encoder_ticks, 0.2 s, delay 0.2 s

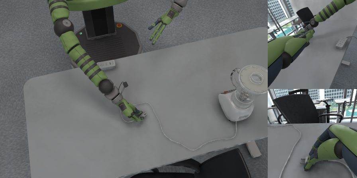R joints 8 96 42 37 -48 8 21, 911 51 759, 15 63 -76, 99 -5 15, 10, tips 16 22 147, 16 59 144, 6 35 80. L joints 15 23 -11 125 -113 -39 56, 508 270 920, -4 -32 -95, -74 64 -18, 31, tips 63 -122 85, 27 -162 112, 4 -174 119. Torso joints 485. Camera 1516 -144 2149, -48 12 -87, 26 97 -1
2140,3138,2523,2474,1506,2140,2291,10,16,22,147,16,59,144,6,35,80,2222,2313,1926,3466,767,1602,2690,31,63,-122,85,27,-162,112,4,-174,119,485

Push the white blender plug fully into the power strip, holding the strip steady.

2047,3035,2196,2613,1676,1972,2480,0,15,27,147,15,57,144,6,34,80,2222,2312,1925,3466,765,1602,2693,32,63,-122,85,27,-162,112,4,-173,119,484
